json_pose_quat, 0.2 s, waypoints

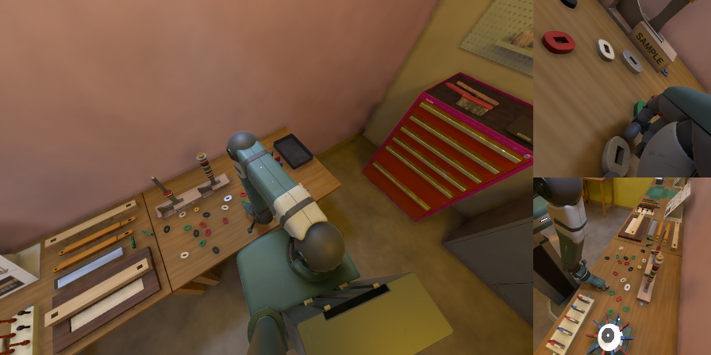R 388 103 1, 2 -5 -100, 94 33 0, 26, tips 16 18 107, 16 74 108, 6 43 74. Base. Camera 5 150 978, 50 -18 -84, -33 -94 0
{"arm": {"position": [0.388, 0.103, 0.001], "rotation": [0.021, 0.579, 0.815, -0.015], "gripper": 0.026, "thumb": [0.016, 0.018, 0.107], "index": [0.016, 0.074, 0.108], "middle": [0.006, 0.043, 0.074]}, "base": [0.000, 0.000, 0.000]}

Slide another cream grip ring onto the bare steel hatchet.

{"arm": {"position": [0.388, 0.103, -0.004], "rotation": [0.022, 0.577, 0.817, -0.016], "gripper": 0.019, "thumb": [0.016, 0.022, 0.106], "index": [0.017, 0.069, 0.108], "middle": [0.007, 0.043, 0.074]}}
